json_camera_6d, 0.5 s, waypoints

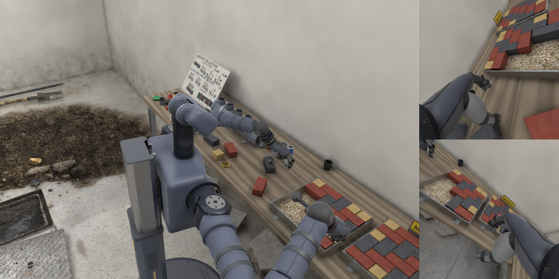R 380 331 1060, -2 82 57, 83 -30 46, 55, tips 15 12 125, 24 82 125, 6 81 126, -10 40 66, -22 39 60. L 346 129 1580, 5 84 54, -97 -8 21, 66, tips 15 -6 125, 23 -87 126, 6 -87 125, -10 -40 66, -21 -39 59. Base. Camera 1875, 2 -83 -56
{"right": {"position": [0.380, 0.331, 1.060], "rotation": [-0.551, -0.485, 0.679, 0.834, -0.300, 0.463], "gripper": 0.055, "thumb": [0.015, 0.012, 0.125], "index": [0.024, 0.082, 0.125], "middle": [0.006, 0.081, 0.126], "ring": [-0.010, 0.040, 0.066], "little": [-0.022, 0.039, 0.060]}, "left": {"position": [0.346, 0.129, 1.580], "rotation": [-0.224, 0.541, -0.811, -0.974, -0.083, 0.213], "gripper": 0.066, "thumb": [0.015, -0.006, 0.125], "index": [0.023, -0.087, 0.126], "middle": [0.006, -0.087, 0.125], "ring": [-0.010, -0.040, 0.066], "little": [-0.021, -0.039, 0.059]}, "base": [0.000, 0.000, 0.000]}

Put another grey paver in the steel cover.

{"right": {"position": [0.380, 0.331, 1.060], "rotation": [-0.551, -0.484, 0.680, 0.834, -0.300, 0.463], "gripper": 0.055, "thumb": [0.015, 0.012, 0.125], "index": [0.024, 0.082, 0.125], "middle": [0.006, 0.082, 0.126], "ring": [-0.010, 0.040, 0.066], "little": [-0.021, 0.039, 0.060]}, "left": {"position": [0.322, 0.086, 1.671], "rotation": [0.017, 0.565, -0.825, -1.000, -0.005, -0.024], "gripper": 0.066, "thumb": [0.016, -0.007, 0.125], "index": [0.023, -0.087, 0.126], "middle": [0.006, -0.087, 0.126], "ring": [-0.010, -0.040, 0.066], "little": [-0.021, -0.039, 0.059]}, "base": [0.000, 0.000, 0.000]}
